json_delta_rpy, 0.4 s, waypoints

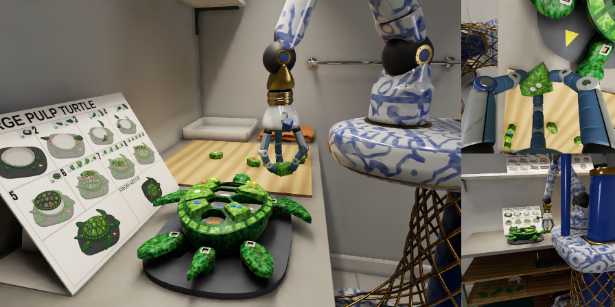R 345 156 897, -6 2 -100, 96 -28 -6, 38, tips 0 -28 146, 23 13 146, -23 13 146. Base. Camera 301 887 1149, 22 -93 -29, -97 -23 -1

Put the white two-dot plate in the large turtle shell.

{"arm": {"position": {"x": 10.6, "y": 52.0, "z": 16.0}, "rotation": {"roll": -0.7, "pitch": -3.1, "yaw": 35.2}, "grip": 0.17, "thumb": {"thumb_x": 0.0, "thumb_y": 5.9, "thumb_z": -1.9}, "index": {"index_x": -6.3, "index_y": -3.4, "index_z": -2.2}, "middle": {"middle_x": 7.9, "middle_y": -5.0, "middle_z": -2.9}}, "base": {"forward": 0.0, "left": 0.1, "turn_left": 0.0}}
